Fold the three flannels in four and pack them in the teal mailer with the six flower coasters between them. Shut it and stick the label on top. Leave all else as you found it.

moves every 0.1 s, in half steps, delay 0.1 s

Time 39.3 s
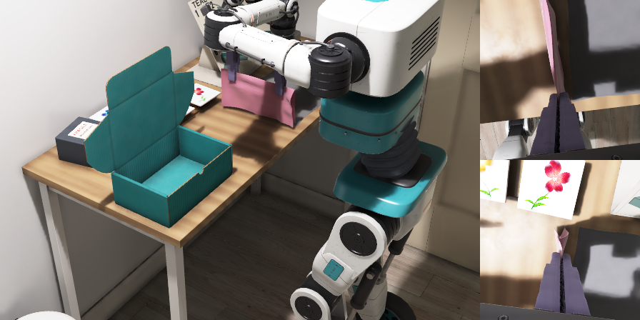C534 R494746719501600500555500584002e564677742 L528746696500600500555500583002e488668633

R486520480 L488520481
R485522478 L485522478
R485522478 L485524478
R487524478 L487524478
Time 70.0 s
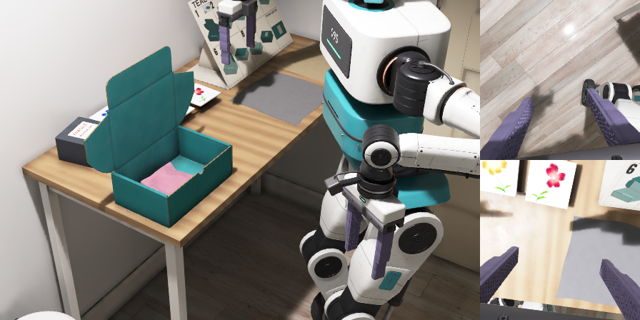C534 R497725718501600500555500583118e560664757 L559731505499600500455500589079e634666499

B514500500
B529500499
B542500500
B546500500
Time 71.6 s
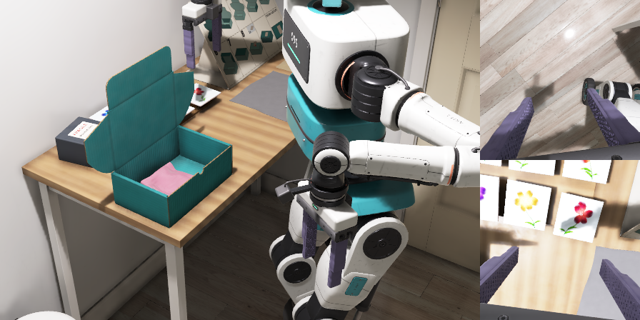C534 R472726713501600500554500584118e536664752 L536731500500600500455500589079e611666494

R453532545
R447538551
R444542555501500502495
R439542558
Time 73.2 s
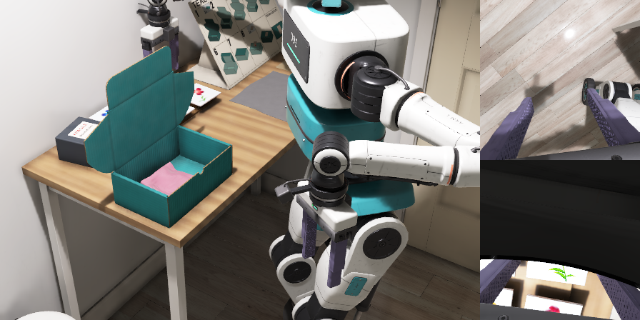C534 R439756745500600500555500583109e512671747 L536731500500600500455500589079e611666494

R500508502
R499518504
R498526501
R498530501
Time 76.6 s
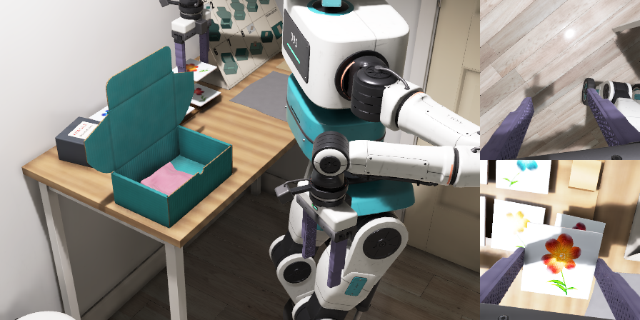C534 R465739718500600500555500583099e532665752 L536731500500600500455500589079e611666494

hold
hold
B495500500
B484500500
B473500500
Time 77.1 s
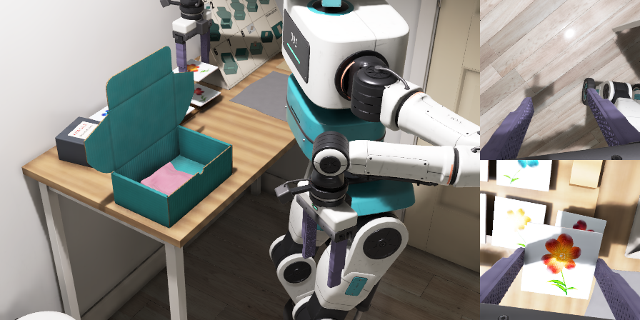C534 R465739718500600500555500583099e533665752 L536731500500600500455500589079e612666494

B470500500
B479500500
hold
hold
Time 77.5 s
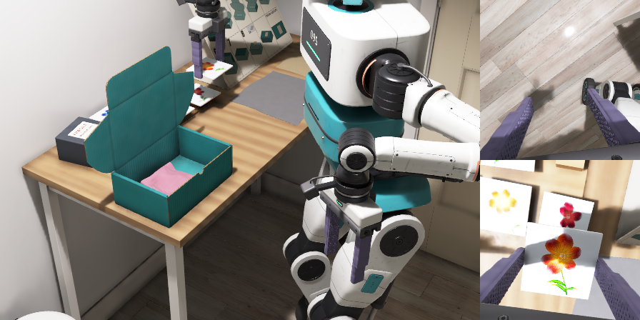C534 R477739721499600500555501583099e544665754 L549731502500600500455500589079e623666497

hold
hold
hold
hold
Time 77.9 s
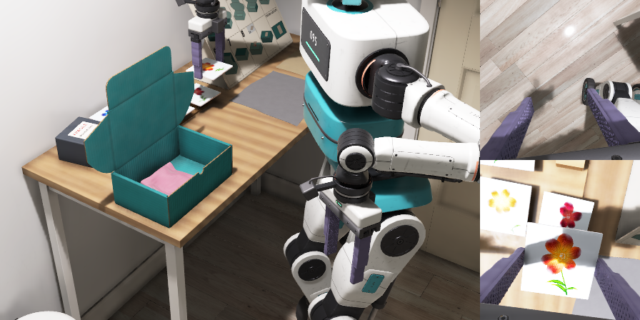C534 R476739720500600500555500583099e543665754 L547731502500600500455500589079e622666496

R503508486
R508518473
R511524463
R509526459
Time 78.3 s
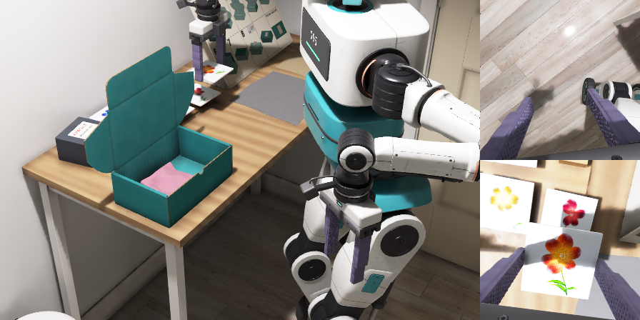C534 R477741717500600500555500583099e541665754 L547731502500600500455500589079e622666496

R511530453
R512534449
R515536446
R520536441
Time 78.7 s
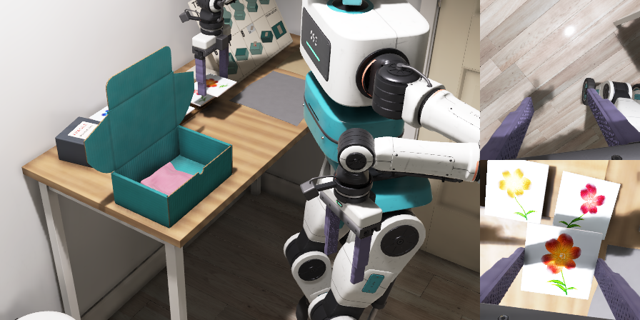C534 R479748708500600500555500583099e537666753 L547731502500600500455500589079e622666496

R533526438
R545512437
R552504434
R548500433
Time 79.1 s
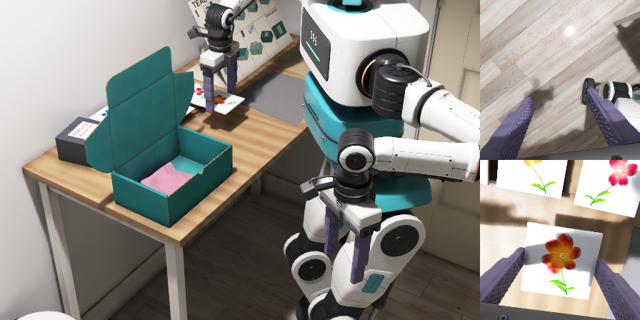C534 R488753693500600500555500583099e530668751 L547731502500600500455500589079e622666496

R521484429
R489464424
R471456419e406512456
R465456420
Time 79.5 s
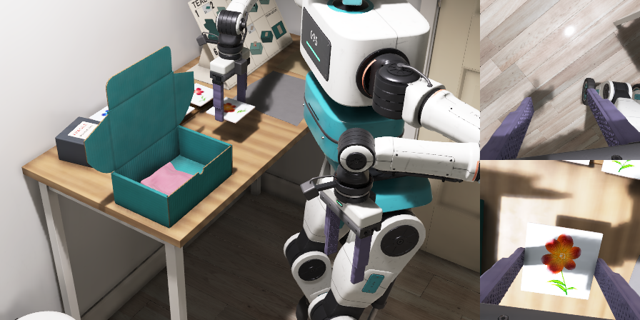C534 R490749677500600500555500583099e514672745 L547731502500600500455500589079e622666496

R461458421
R458464423
R452480421
R447492420
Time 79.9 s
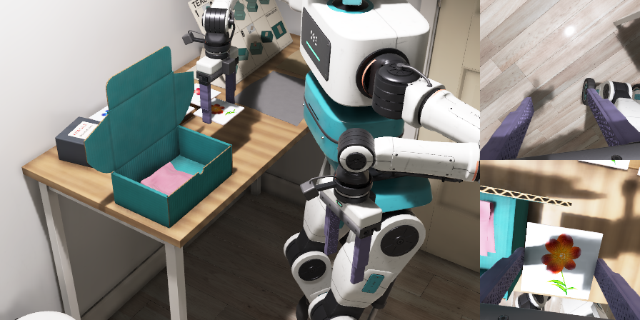C534 R483741661500600500555499583099e499673734 L547731502500600500455500589079e622666496

R447498420
R448498422
R450498423
R450500425
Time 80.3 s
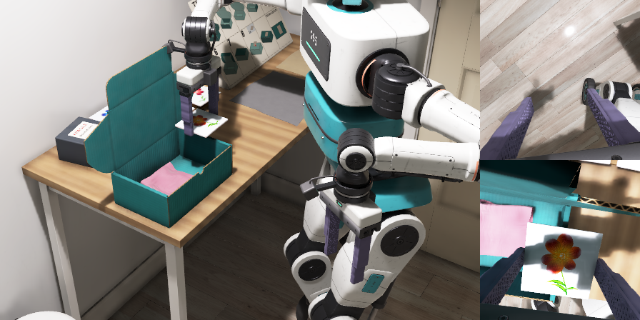C534 R470740642501600501555499583099e483675713 L547731502500600500455500589079e622666496

R451508429e467498429
R454516434
R455518438
R459520445
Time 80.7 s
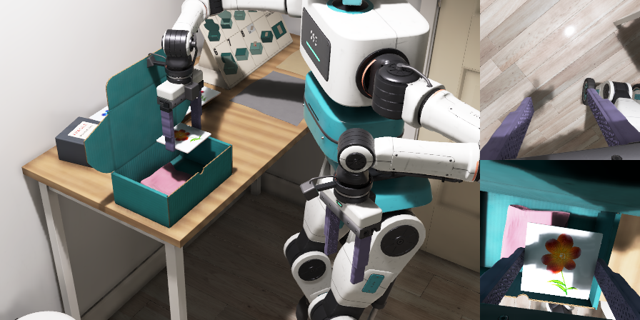C534 R461742628501600500555499583099e478675701 L547731502500600500455500589079e622666496

R472536463
R486552480
R496556493
R499550498
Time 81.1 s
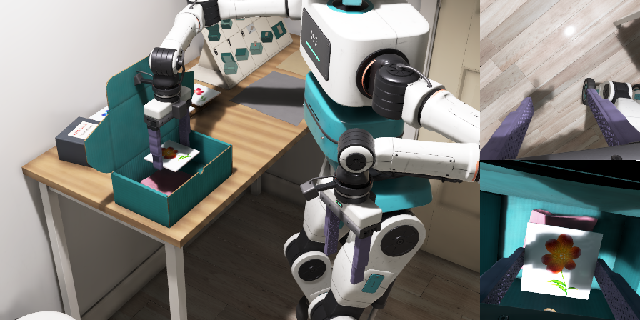C534 R455751619500600500555500583099e476680691 L547731502500600500455500589079e622666496

R500546500
R500538500
R500520500
hold
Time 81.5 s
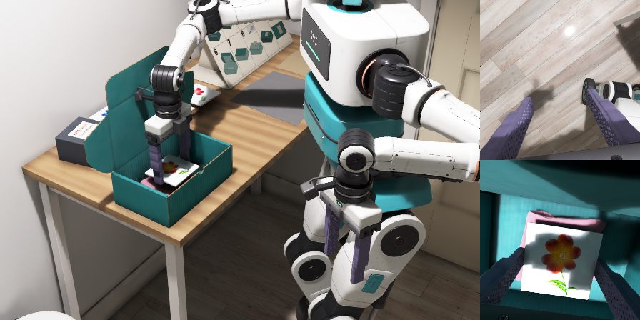C534 R455760619500600500555500583099e476684690 L547731502500600500455500589079e622666496

hold
R500500500
R500504500
R500508500
R500510500
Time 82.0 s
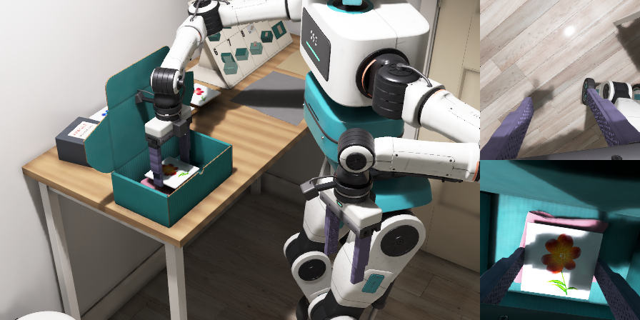C534 R455761619500600500555500583099e476684690 L547731502500600500455500589079e622666496

R500510500
R500510500
R500510500
R500510500
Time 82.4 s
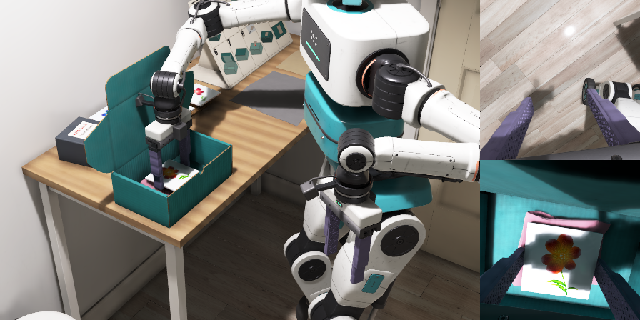C534 R455763619500600500555500583099e477685690 L547731502500600500455500589079e622666496

R500510500
R500510500
R500510500
R500510500
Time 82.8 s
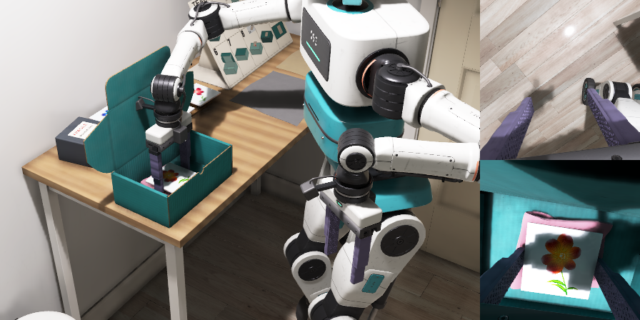C534 R455766619500600500555500583099e477686690 L547731502500600500455500589079e622666496

R500510500
R500510500
R500510500
R500510500
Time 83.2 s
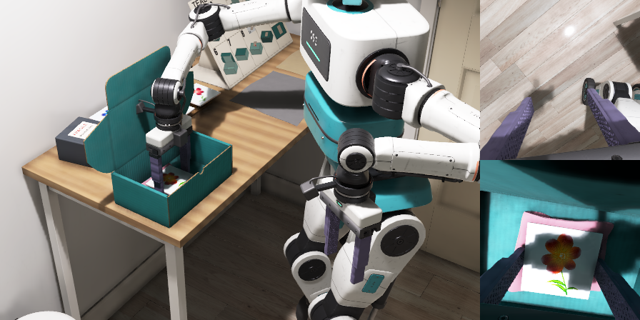C534 R455768619500600500555500583099e477688689 L547731502500600500455500589079e622666496

R500508500
R500506500
hold
hold
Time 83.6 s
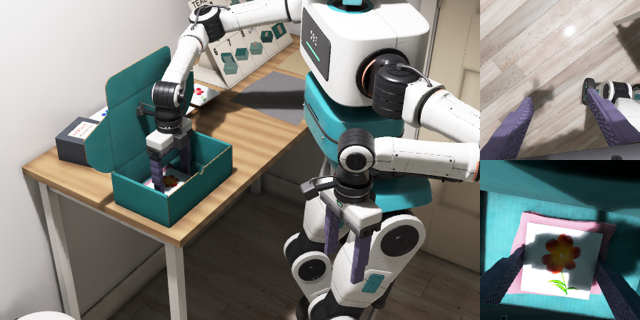C534 R455770619500600500555500583099e477688689 L547731502500600500455500589079e622666496

hold
R500500500500500500510
hold
hold
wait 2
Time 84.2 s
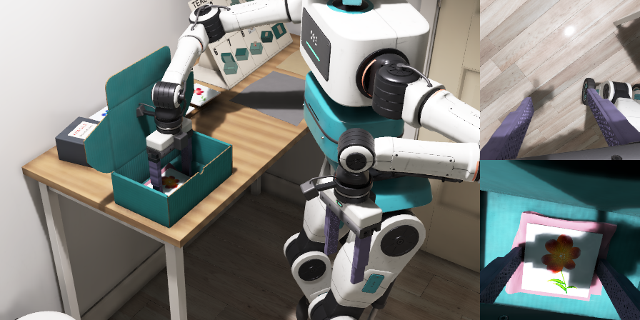C534 R455770619500600500555500583109e477688689 L547731502500600500455500589079e622666496

hold
R500496500
R500478500
R500456500
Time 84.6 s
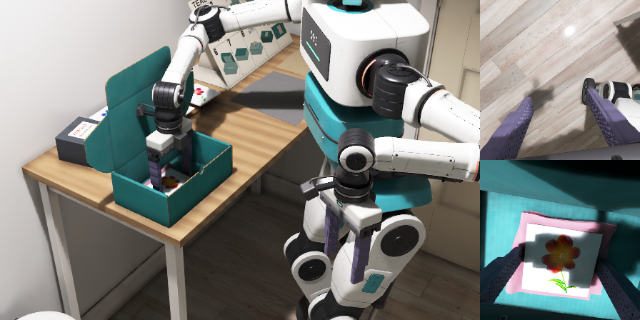C534 R455769619500600500555500583109e477687689 L547731502500600500455500589079e622666496

R500438502
R502430500500498498500
R500436500
R500448500
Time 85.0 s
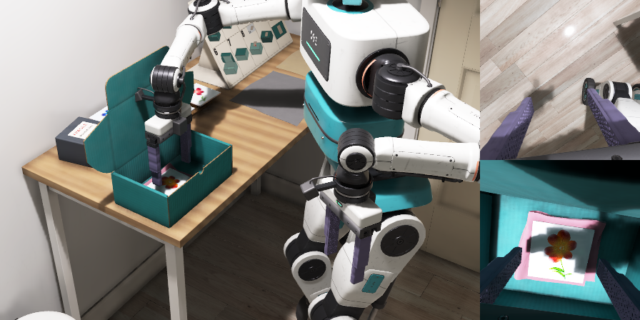C534 R455755619500600500554500584109e476681691 L547731502500600500455500589079e622666496

R500470500
hold
hold
hold
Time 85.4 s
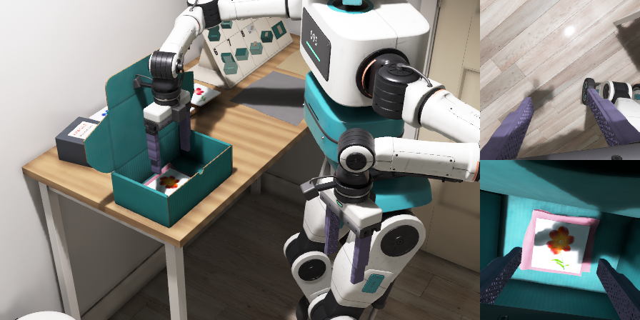C534 R455750619500600500554500584109e476679691 L547731502500600500455500589079e622666496

R506486510
R514470520
R517460524500502502500
R520462529
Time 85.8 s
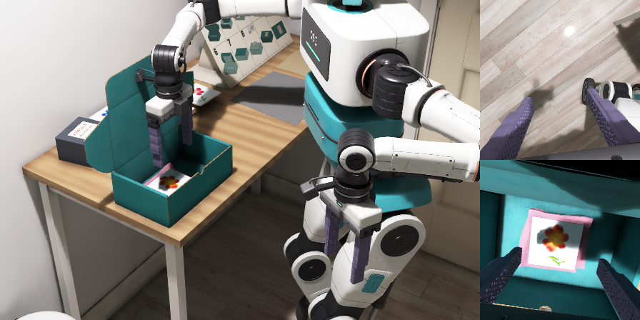C534 R457744622500600500555500584109e476677695 L547731502500600500455500589079e622666496

R530472540
R537484552
R543492563
R546496568
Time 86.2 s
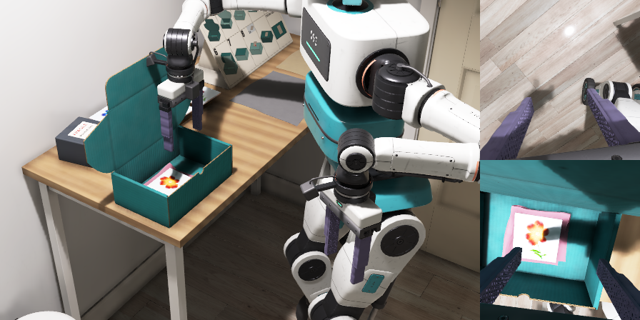C534 R463740631499600500555501583109e478675703 L547731502500600500455500589079e622666496

R547498570
R550500575
R553502580
R555504582
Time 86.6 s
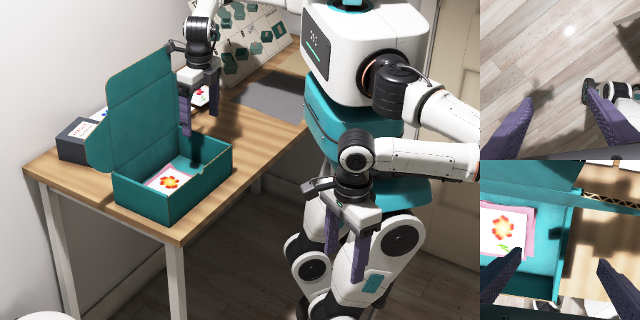C534 R474740648499600500555501583109e487674719 L547731502500600500455500589079e622666496

R552510584
R550520584
R548534585
R545544588
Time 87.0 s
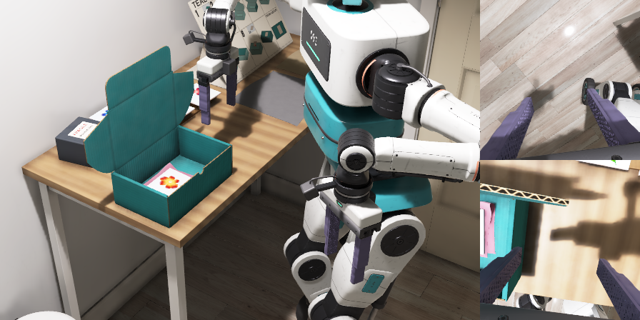C534 R485743666499600500555501583109e502673737 L547731502500600500455500589079e622666496

R539550591
R526548590
R492528588
R455508586
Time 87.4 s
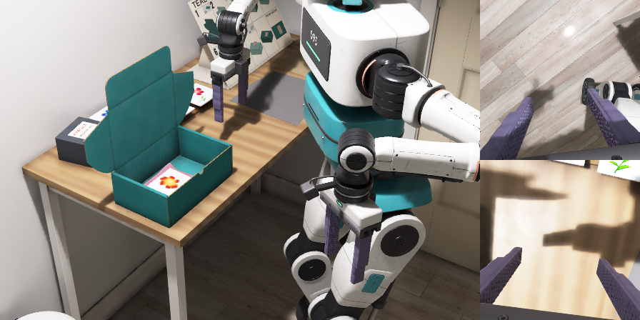C534 R492753686500600500555500584109e525670750 L547731502500600500455500589079e622666496

R430498580
R421494574
R415492565
R411494555
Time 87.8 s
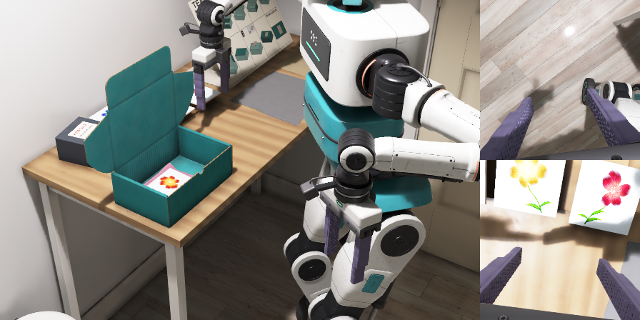C534 R477753703500600500555500583109e532668752 L547731502500600500455500589079e622666496

R410496551
R413496548
R414498536
R410502524e438510473
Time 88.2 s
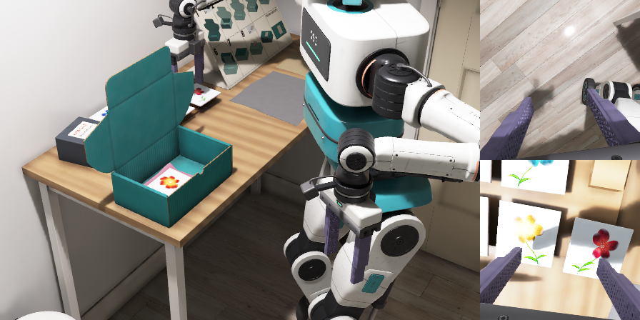C534 R458752714501600500555500583109e524670749 L547731502500600500455500589079e622666496

R412504517e435506469
R416502516501498502500
R425504515
R431504515
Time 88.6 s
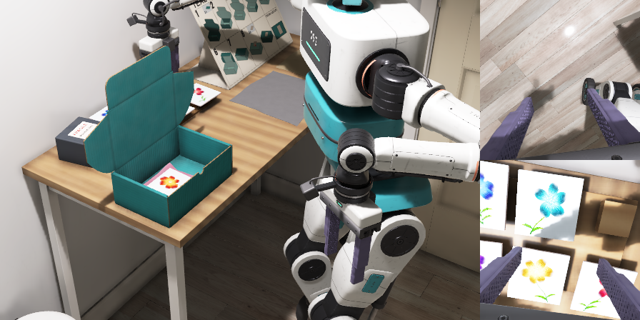C534 R437753718500600499554500584109e507673741 L547731502500600500455500589079e622666496

R440512513
R448522511
R458526511
R467524509
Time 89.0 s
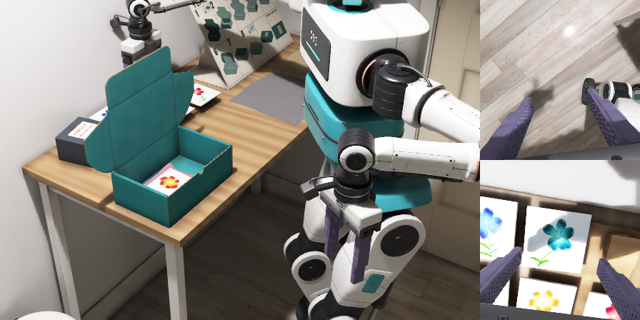C534 R426756720500600500554500584109e500675735 L547731502500600500455500589079e622666496

R480514506
hold
hold
hold
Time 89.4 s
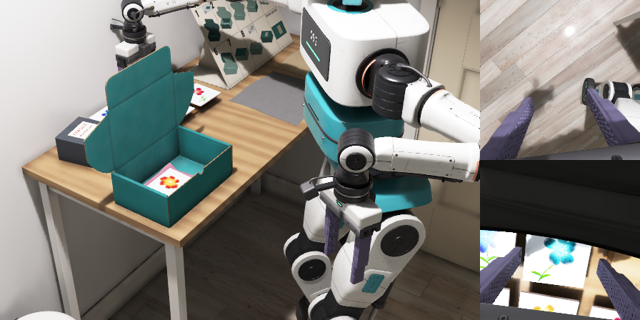C534 R423758721500600500554500584109e496677731 L547731502500600500455500589079e622666496

R498508500500498500500
R496514499
R496520499
R498522500
